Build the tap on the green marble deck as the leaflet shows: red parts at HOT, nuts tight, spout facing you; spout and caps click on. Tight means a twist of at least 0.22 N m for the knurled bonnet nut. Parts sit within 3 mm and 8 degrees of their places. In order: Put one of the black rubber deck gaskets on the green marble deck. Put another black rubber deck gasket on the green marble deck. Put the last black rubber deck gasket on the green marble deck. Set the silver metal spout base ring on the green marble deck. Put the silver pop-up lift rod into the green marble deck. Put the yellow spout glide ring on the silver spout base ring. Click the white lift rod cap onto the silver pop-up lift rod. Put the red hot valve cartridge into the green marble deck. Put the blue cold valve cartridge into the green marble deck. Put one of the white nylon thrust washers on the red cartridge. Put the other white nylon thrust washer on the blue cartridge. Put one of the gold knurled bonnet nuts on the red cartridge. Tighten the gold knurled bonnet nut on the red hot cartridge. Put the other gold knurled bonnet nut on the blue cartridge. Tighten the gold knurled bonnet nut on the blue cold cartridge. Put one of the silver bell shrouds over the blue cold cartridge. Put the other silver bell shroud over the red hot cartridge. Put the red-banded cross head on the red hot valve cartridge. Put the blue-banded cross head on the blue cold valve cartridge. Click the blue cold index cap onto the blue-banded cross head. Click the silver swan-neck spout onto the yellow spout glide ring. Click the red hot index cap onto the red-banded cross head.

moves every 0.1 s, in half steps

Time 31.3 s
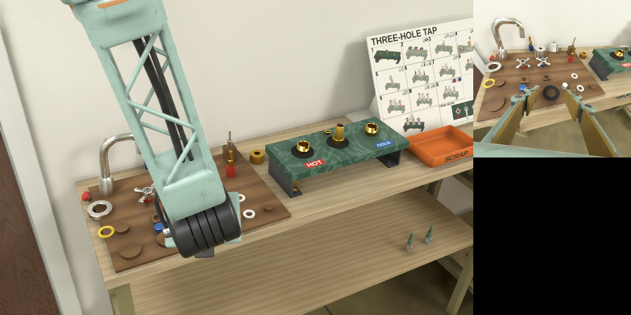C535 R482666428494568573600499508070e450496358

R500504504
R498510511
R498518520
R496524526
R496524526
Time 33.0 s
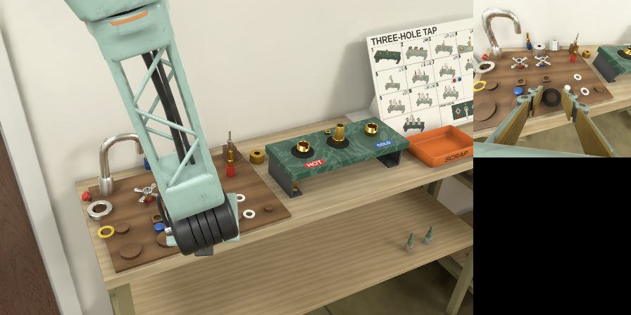C535 R482672435494568573600500509052e452502364

hold
hold
R502492501
R505482503500502500500
R515468511502504501500
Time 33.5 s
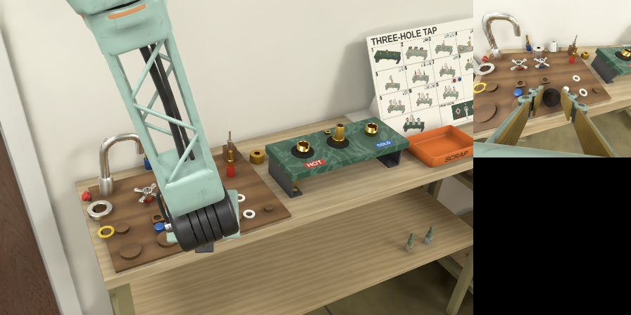C535 R482670436495568573600500507049e451500363

R530458520502506501500
R551450532503508499500
R564444545504512500500
R576446552507514500500
R580446554507516500500
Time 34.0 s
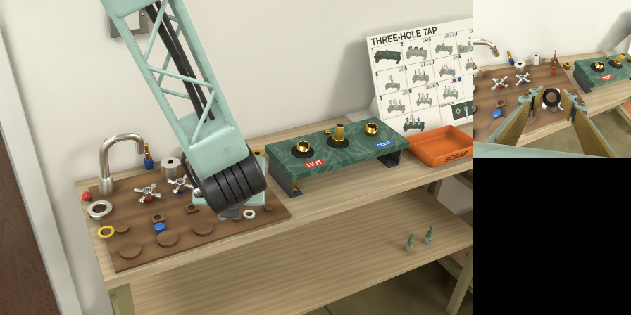C535 R498656447501566575600501498048e447495366

R582444553508516498500
R583444556506516497500
R583448556508518495500
R583452556509518496500
R587462558509520496500
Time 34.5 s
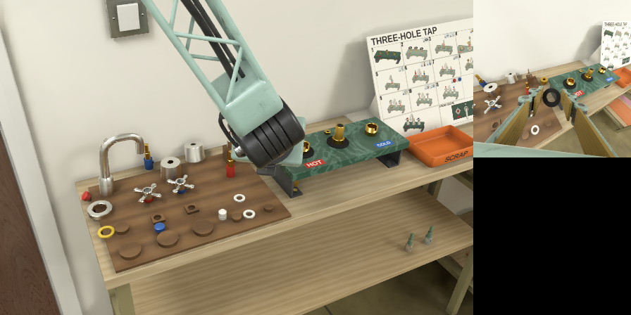C535 R518643460510562578599501486048e445494371

R591474558508520495500
R591486563509518493500
R594494562509518493500
R595500563509520493500
R594500562509520493500
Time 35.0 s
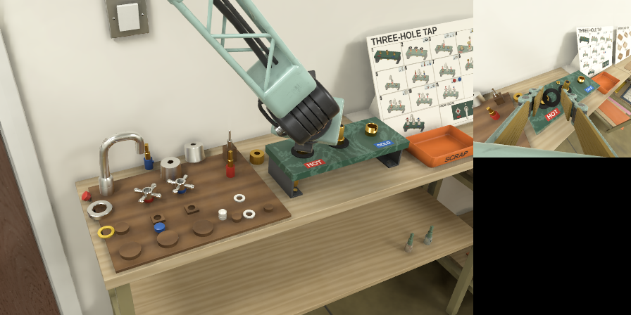C535 R545639478523558578596501471048e448506379

R595500563509520493500
R595500563509520493500
R595500563509522493500
R594504562510522492500
R589514562510520492500
